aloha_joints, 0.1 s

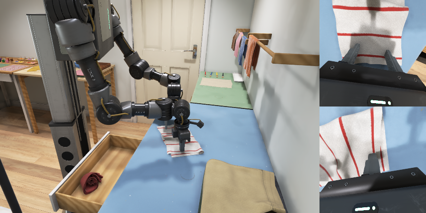R joints 9 -2 -11 82 21 -89 -17, 476 -204 815, 6 1 -100, 14 -99 0, 0. L joints 26 -1 -33 61 -65 -56 1, 454 -7 816, -2 -33 -95, -100 7 0, 70. Torso joints 927. Base. Camera 337 -1000 1410, 4 91 -42, 100 -4 0
[0.462, -0.012, -0.568, 1.067, -1.142, -0.984, 0.017, 0.63, 0.162, -0.037, -0.199, 1.435, 0.361, -1.546, -0.304, 0.00, 0.927, 0.000, 0.000, 0.000]

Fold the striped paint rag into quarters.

[0.464, -0.011, -0.576, 1.051, -1.127, -0.981, 0.003, 0.64, 0.165, -0.037, -0.175, 1.426, 0.351, -1.541, -0.317, 0.00, 0.926, 0.000, 0.000, 0.000]
